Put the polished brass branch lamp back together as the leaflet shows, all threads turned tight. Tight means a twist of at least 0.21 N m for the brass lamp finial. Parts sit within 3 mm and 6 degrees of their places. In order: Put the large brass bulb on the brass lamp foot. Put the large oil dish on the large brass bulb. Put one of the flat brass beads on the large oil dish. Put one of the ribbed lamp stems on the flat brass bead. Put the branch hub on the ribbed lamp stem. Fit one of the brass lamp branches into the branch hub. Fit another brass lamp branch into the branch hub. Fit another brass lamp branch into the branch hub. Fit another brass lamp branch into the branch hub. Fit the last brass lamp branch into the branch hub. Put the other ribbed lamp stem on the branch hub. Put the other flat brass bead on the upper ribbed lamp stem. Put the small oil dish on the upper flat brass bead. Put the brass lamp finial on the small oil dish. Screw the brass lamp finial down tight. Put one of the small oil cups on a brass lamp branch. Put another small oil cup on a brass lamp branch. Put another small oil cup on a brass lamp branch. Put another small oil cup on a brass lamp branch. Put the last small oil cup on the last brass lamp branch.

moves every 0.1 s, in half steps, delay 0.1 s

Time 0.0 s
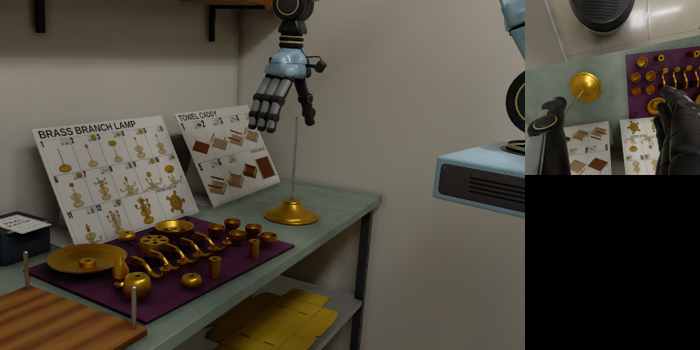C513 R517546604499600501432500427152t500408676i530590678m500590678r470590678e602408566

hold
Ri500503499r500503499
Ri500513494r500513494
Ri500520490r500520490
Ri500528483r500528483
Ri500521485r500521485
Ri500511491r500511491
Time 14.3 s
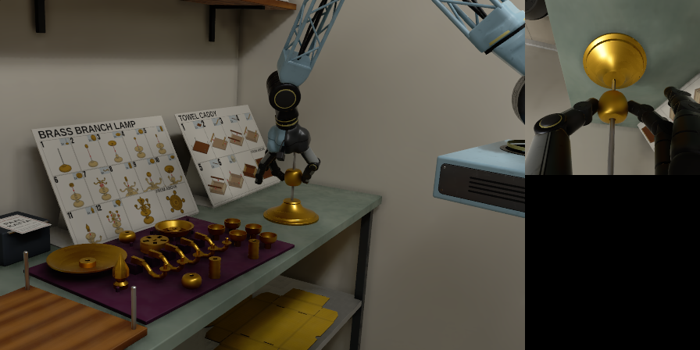C513 R526593640516588544406501534044t500466675i530595676m500533678r470595676e556436562

R502544498
R502528498
hold
R502502500
hold
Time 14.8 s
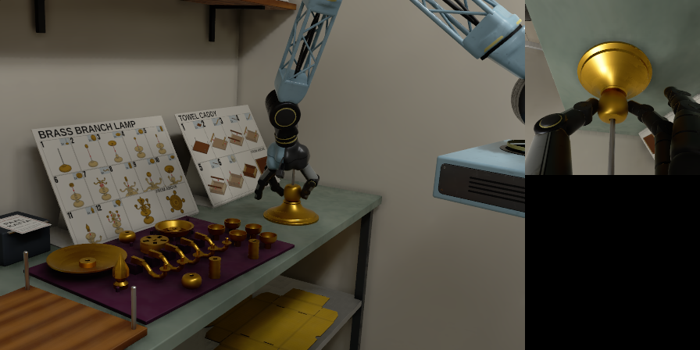C513 R526600640516588544406500533044t500466675i530595676m500533678r470595676e552441562

hold
hold
Rt500511497m500481495
Rt500499500m500499500
Rm500501500
hold
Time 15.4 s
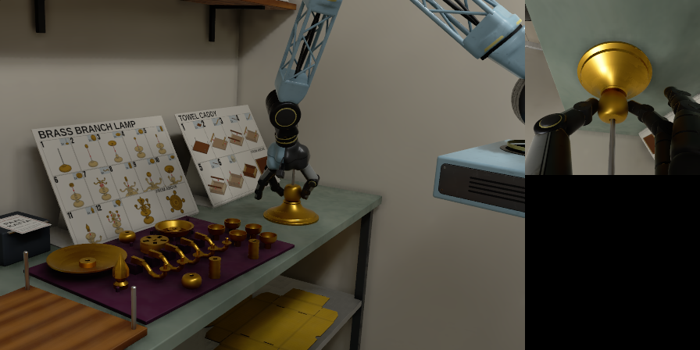C513 R526600640516588544406500533048t500465675i530595676m500536678r470595676e552441562

Rt500499500
Rm500500499
R500498500t500495500i500502499m500504500r500502499
Rt500491500i500515492m500507500r500515492
Rt500493500i500517491r500517491
R500498500i500516490m500503500r500516490
Ri500515489r500515489
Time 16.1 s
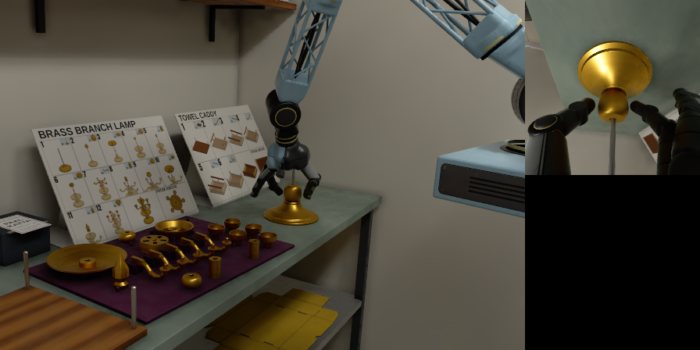C513 R526600640516588544406500533062t500457675i530611668m500542678r470611668e552440561

Ri500513490r500513490
hold
Ri500505496r500505496
hold
R499492496
R497478490
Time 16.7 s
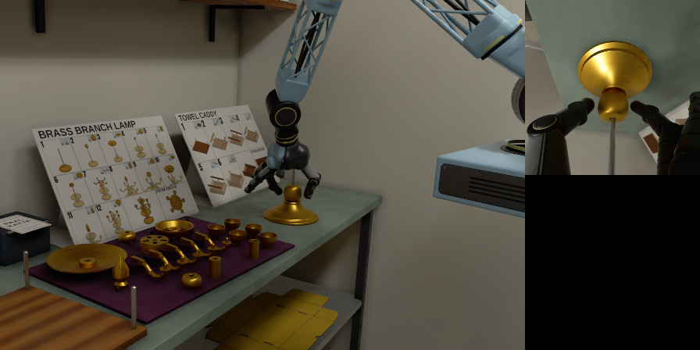C513 R526600640516588544406500533062t500457675i530624657m500542678r470624657e552440561

R493458479
R488438468
R485422460
R485412456
R485410456
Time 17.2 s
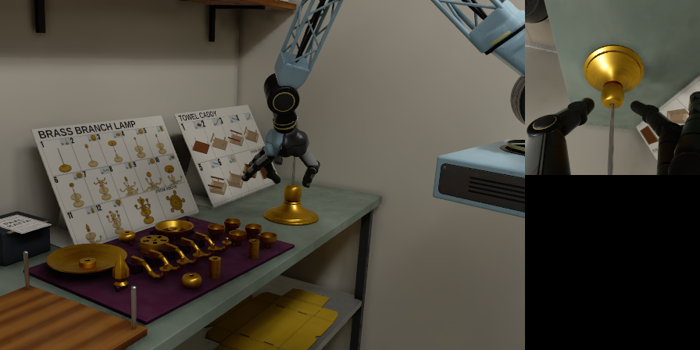C513 R523586633516588544406500533062t500457675i530624657m500542678r470624657e562429555

R485416458
R486428464
R491446475
R496468485
R497486494
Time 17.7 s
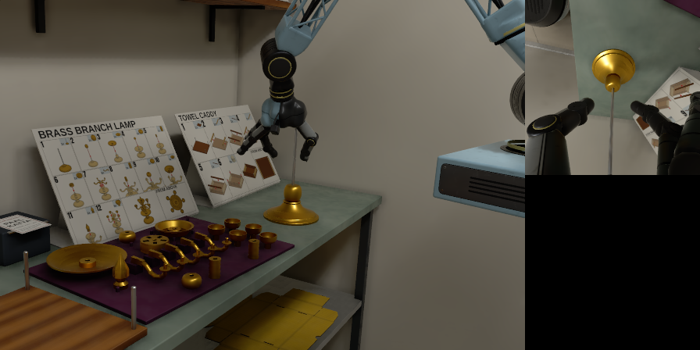C513 R520568624516588544406500533062t500457675i530624657m500542678r470624657e572419550

hold
hold
hold
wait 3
R500502500
hold
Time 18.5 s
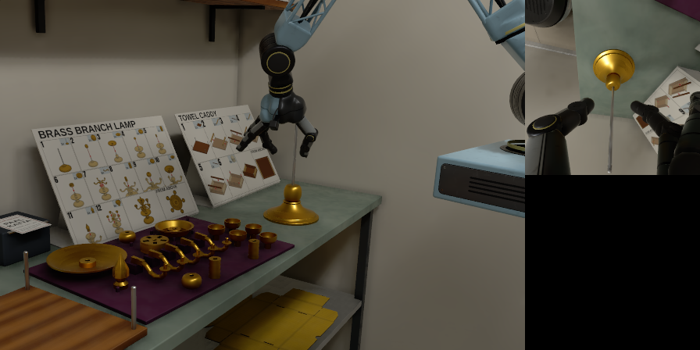C513 R520567623516588544406500533062t500457675i530624657m500542678r470624657e572419549

hold
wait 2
Rt500492503i500496504m500507502r500496504
Rt500477505i500485511m500522504r500485511
Rt500461503i500475517m500532503r500475517
Rt500459498i500476515m500539498r500476515
